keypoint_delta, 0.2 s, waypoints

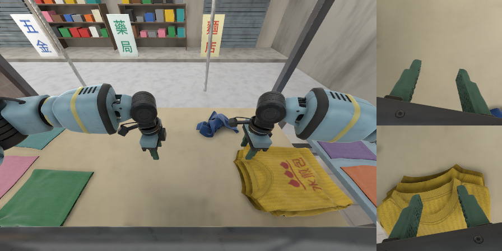R 229 424 286, 0 100 0, 1 0 100, 49. L -122 426 287, 1 100 -1, 2 1 100, 50. Base. Head 0 45. Camera 1397, 0 71 71, 100 0 0

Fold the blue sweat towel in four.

R500500500 L500500500 B508470499 E500500
